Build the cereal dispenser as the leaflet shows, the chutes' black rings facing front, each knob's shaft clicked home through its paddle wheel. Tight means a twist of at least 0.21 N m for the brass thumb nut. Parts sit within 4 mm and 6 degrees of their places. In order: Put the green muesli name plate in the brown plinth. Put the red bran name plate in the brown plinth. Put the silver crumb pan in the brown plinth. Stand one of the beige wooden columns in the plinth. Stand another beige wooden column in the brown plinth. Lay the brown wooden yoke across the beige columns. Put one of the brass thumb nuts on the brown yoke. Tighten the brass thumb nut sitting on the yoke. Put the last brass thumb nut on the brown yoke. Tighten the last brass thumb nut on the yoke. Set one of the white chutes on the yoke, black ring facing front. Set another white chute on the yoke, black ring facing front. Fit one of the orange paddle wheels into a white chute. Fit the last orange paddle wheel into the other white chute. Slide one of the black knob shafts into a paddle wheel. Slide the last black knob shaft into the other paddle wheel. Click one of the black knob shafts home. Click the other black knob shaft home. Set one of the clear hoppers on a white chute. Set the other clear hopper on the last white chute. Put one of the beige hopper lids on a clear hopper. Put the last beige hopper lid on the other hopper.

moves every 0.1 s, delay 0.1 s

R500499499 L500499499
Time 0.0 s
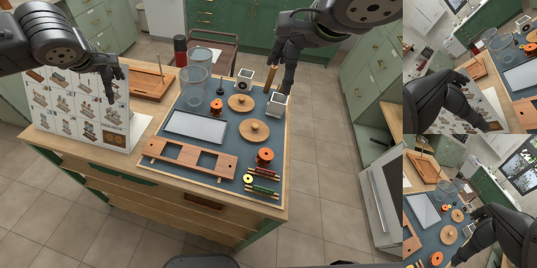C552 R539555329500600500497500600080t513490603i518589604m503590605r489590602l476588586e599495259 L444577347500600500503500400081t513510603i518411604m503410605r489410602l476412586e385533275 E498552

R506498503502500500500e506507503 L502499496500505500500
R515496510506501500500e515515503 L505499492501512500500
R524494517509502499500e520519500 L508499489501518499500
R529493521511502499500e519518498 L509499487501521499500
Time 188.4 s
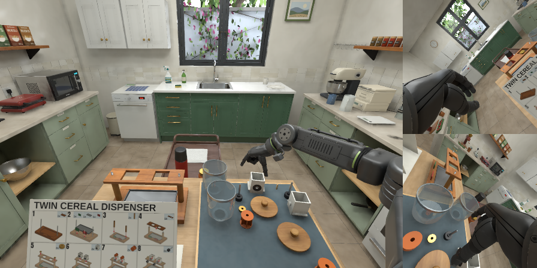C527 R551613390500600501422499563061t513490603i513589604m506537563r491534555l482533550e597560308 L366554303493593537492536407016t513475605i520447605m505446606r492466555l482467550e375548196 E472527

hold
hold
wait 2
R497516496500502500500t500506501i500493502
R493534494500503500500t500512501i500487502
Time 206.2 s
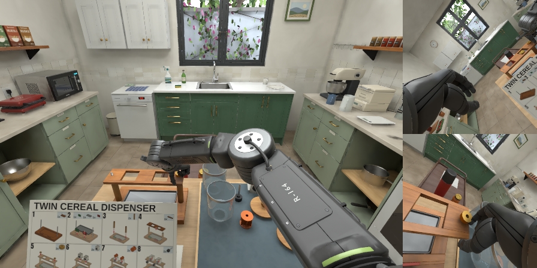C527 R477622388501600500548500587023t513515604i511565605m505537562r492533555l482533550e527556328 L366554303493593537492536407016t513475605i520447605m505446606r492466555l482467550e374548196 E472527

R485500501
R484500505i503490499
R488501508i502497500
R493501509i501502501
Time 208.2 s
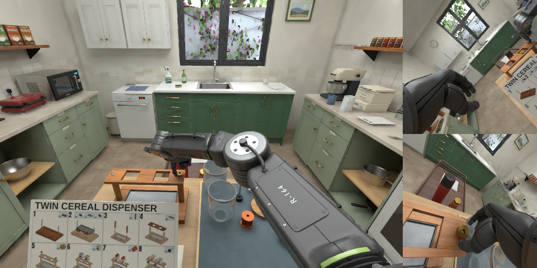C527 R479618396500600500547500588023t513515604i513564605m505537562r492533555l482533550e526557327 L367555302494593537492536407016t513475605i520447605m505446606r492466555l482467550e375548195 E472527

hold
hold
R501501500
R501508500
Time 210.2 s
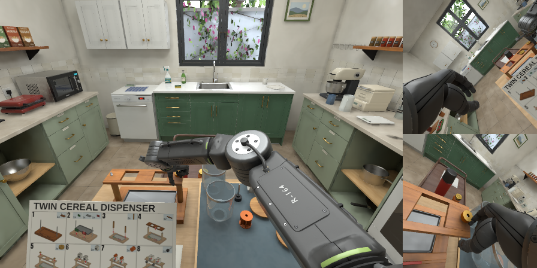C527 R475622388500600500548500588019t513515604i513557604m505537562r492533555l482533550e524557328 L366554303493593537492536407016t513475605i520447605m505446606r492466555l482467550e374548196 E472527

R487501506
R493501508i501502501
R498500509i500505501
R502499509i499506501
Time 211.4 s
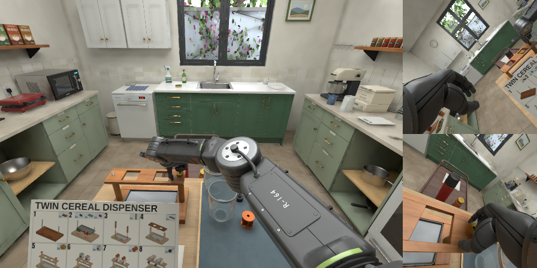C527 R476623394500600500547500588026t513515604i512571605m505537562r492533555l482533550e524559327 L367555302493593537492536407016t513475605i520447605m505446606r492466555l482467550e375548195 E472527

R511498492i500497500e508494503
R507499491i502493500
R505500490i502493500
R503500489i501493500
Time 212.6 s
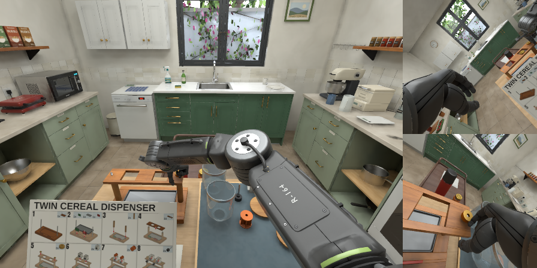C527 R475622388500600500548500588019t513515604i513556604m505537562r492533555l482533550e525556328 L366554303493593537492537407016t513475605i520447605m505446606r492466555l482467550e374548197 E472527

R489502506i501501501
R494501508i500505501
R498500509i500507501
R501499510i499508501
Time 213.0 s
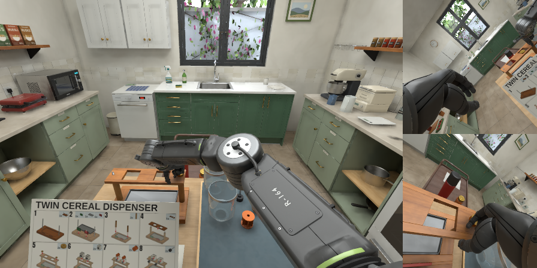C527 R472623390500600500547500588018t513515604i514555605m505537562r492533555l482533550e522558327 L367554303494593537492536407016t513475605i520447605m505446606r492466555l482467550e376548196 E472527

R503500510i499509501
R506500510i498511501
R509500510i498512501
R513500508i498513501
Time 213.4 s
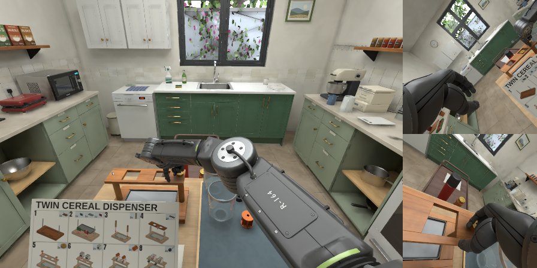C527 R473623393500600500547500588020t513515604i514558605m505537562r492533555l482533550e521560326 L367555303494593537492536407016t513475605i520447605m505446606r492466555l482467550e376548196 E472527

R515500506i497513500
R517500502
R517499499
R515496500i498501500
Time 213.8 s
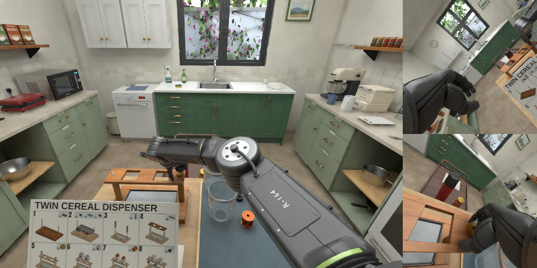C527 R476623395500600500547500588026t513515604i512571605m505537562r492533555l482533550e523559327 L367554302493593537492536407016t513475605i520447605m505446606r492466555l482467550e375548195 E472527

R512493503i500496500
R508489504i501493500
R505487503e501492499
R502488502
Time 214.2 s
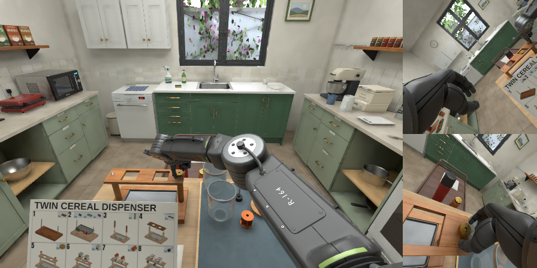C527 R479620396500600500548500588024t513515604i512565605m505537562r492533555l482533550e526558328 L366554303494593537492536407016t513475605i520447605m505446606r492466555l482467550e375548196 E472527

R500490502
hold
hold
hold
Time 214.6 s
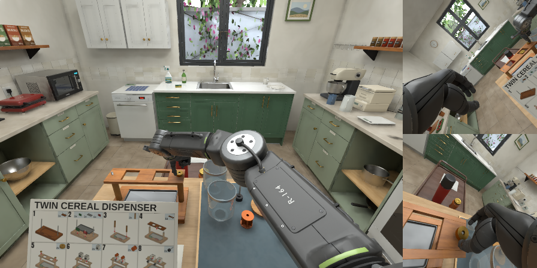C527 R478618397500600500547500588023t513515604i512565605m505537562r492533555l482533550e524556327 L366554302493593537492536407016t513475605i520447605m505446606r492466555l482467550e375548196 E472527

hold
hold
R502499499
hold
hold
R503499499
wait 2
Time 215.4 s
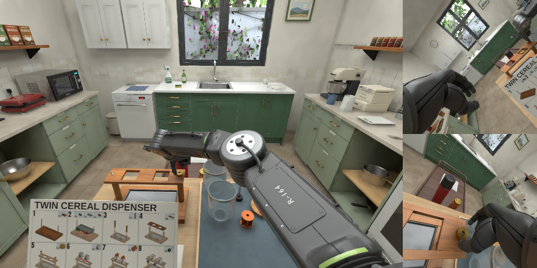C527 R478617397500600500547500588023t513515604i512565605m505537562r492533555l482533550e525556327 L366554302493593537492536407016t513475605i520447605m505446606r492466555l482467550e375548196 E472527

R502499499
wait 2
R501508499
R501516499
R499516495
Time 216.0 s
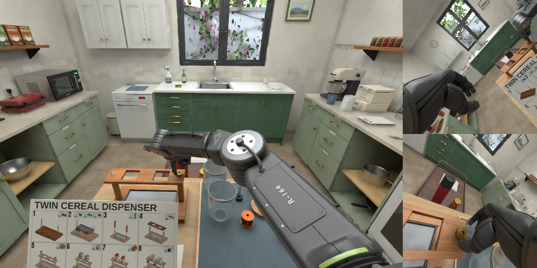C527 R478619397500600500547500588023t513515604i512565605m505537562r492533555l482533550e524557327 L366554302493593537492536407016t513475605i520447605m505446606r492466555l482467550e375548196 E472527

R498510491
R500505488
R504502488
R506500488i501497500
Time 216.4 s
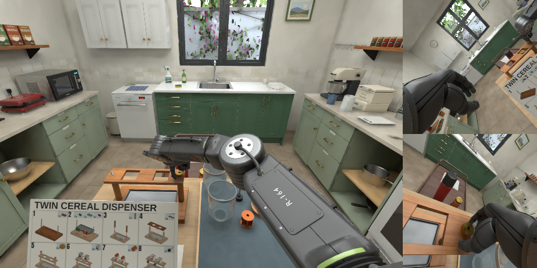C527 R478622395500600500547500588025t513515604i512567605m505537562r492533555l482533550e526558327 L367554302494593537492536407016t513475605i520447605m505446606r492466555l482467550e375548195 E472527

R505499488i501495500
R503499488i501493500
R500499487i500491500
R497499487
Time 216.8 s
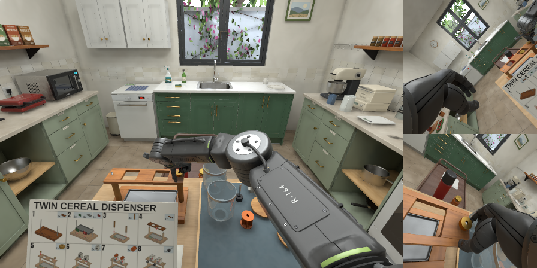C527 R479622391500600500548500588026t513515604i513569606m505537562r492533555l482533550e528556328 L367554302493593537492536407016t513475605i520447605m505446606r492466555l482467550e375548195 E472527

R494499488i501489499
R491499490i502488499
R488499493i503487499
R486499496
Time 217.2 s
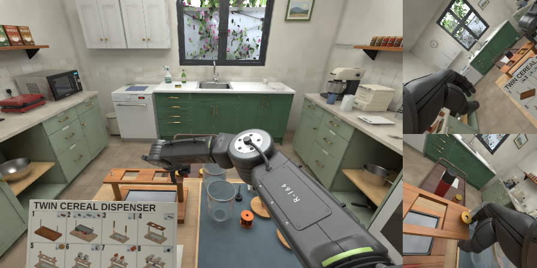C527 R477622389500600500548500588024t513515604i511566605m505537562r492533555l482533550e527556328 L366554303493593537492536407016t513475605i520447605m505446606r492466555l482467550e374548196 E472527

R485499499
R484499502
R485500506
R490501508i501500500
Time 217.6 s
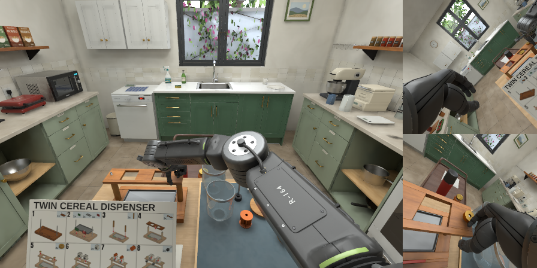C527 R473622389500600500548500588018t513515604i514555604m505537562r492533555l482533550e523558328 L366554303493593537492536407016t513475605i520447605m505446606r492466555l482467550e375548197 E472527

R495500509i501503500
R496497508i500505500
R494493507i499506501
R494489504i499507501
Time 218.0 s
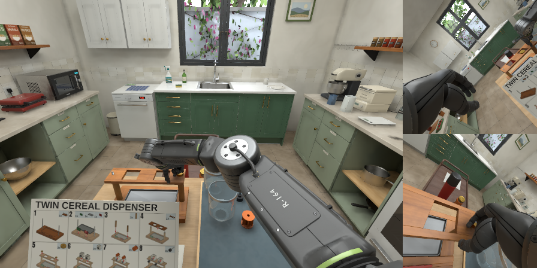C527 R471622391500600500548500588019t513515604i514557604m505537562r492533555l482533550e520559326 L367554303493593537492536407016t513475605i520447605m505446606r492466555l482467550e375548196 E472527

R495485501i499505501
R498484500
R501484499i499501500e496490499
R502487499e498492498
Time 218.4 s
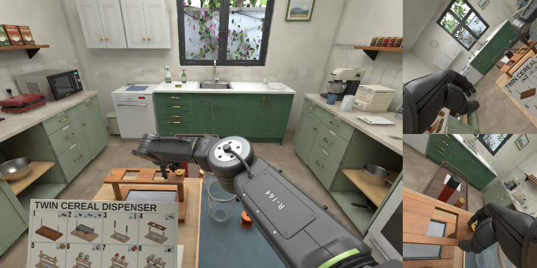C527 R469618392500600500547500588022t513515604i513563605m505537562r492533555l482533550e518557325 L367554302494593537492536407016t513475605i520447605m505446606r492466555l482467550e376548196 E472527

R505491500
R519499508
R533506515
R532507515
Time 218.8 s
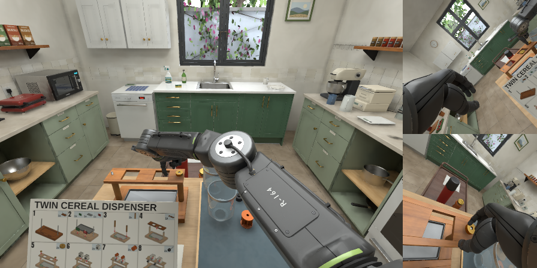C527 R472616394500600500547500588022t513515604i513563605m505537562r492533555l482533550e521556326 L367554303494593537492536407016t513475605i520447605m505446606r492466555l482467550e375548196 E472527

hold
hold
hold
hold
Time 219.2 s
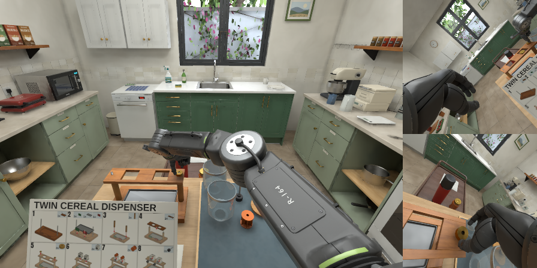C527 R478617397500600500547500588022t513515604i513563605m505537562r492533555l482533550e524556327 L366554302493593537492536407016t513475605i520447605m505446606r492466555l482467550e375548195 E472527

hold
hold
Rt500497501i500504501m500500503
Rt500490501i502512501m499501517
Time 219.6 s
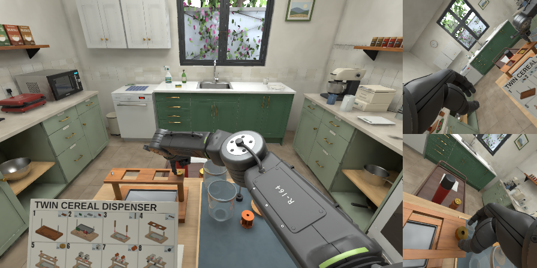C527 R478617397500600500547500588024t513514605i513564606m505537563r492533555l482533550e524556327 L366554302493593537492536407016t513475605i520447605m505446606r492466555l482467550e375548196 E472527

Rt500481500i505520500m499519535
Rt500479499i504518499m500546537
Rt500485498i503512498m501545523
Ri503506498m501533506
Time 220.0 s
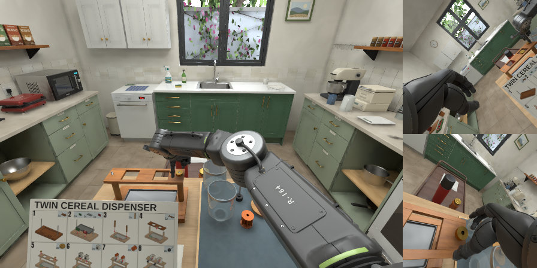C527 R478617397500600500547500588076t513492604i517587605m505575606r492533555l482533550e524556327 L367554302493593537492536407016t513475605i520447605m505446606r492466555l482467550e375548196 E472527

Rm501515499
Rm500507499
R502499499500497500500t500502501i501499500m500497500
R502499499500483500500t500508501i501493500m500489500
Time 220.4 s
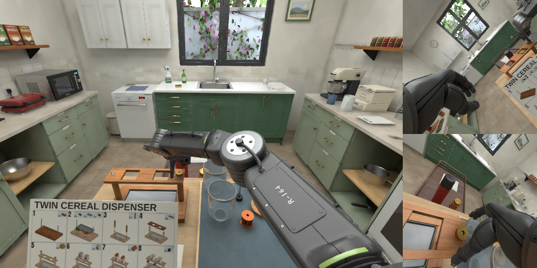C527 R478617397500600500547500588080t513490604i519585606m505588605r492533555l482533550e525556327 L366554302493593537492536407016t513475605i520447605m505446606r492466555l482467550e375548196 E472527

R502499500500466501500t500512501i500491500m500487500e532491507
R502499499500453501500t500511501i500493499m500488500
R502499499500447501500t500507500i500492499m500488500
R502499498500444501500t500504498i500490499m500493500
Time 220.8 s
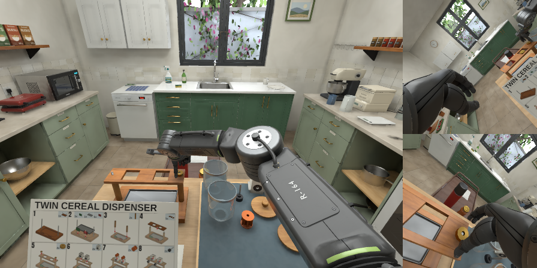C527 R478618397500600500506500600056t513504606i520574605m505572605r492533555l482533550e536554329 L367554302494593537492536407016t513475605i520447605m505446606r492466555l482467550e375548196 E472527

R502499499500443501500t500503498i500496500m500495500
R502499499500443501500t500508499i500496500m500497500
R502498500501443501500t500506500i500496500m500496499r500501500
R502498501501443502500t501522497i499486498m500488497r500501499l500500498
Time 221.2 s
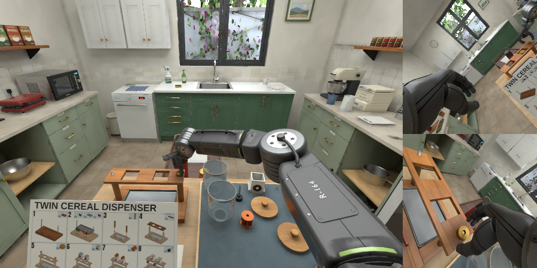C527 R478618397501600498447502585043t513510604i520566605m505566605r492533555l482533550e547558330 L366554303493593537492536407016t513475605i520447605m505446606r492466555l482467550e375548196 E472527

R501498501501444502500t500503500i500499500m500500501r500500501l501500500
R502498501501446502500m500503501l500500501
R501499500501449502500l500500501
R500501498501459502500m500502500
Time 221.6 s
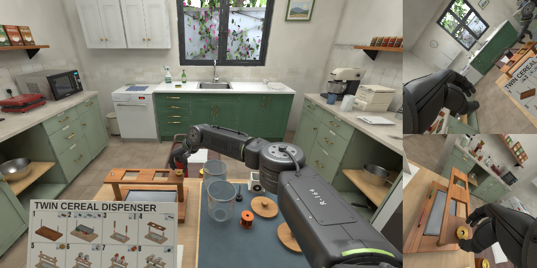C527 R478617398502600499409502541038t513514604i520565605m505565605r492533556l482533550e542566330 L366554303493593537492536407016t513475605i520447605m505446606r492466555l482467550e375548196 E472527

R500504496500474502500
R500507495
R502508496
R503510497
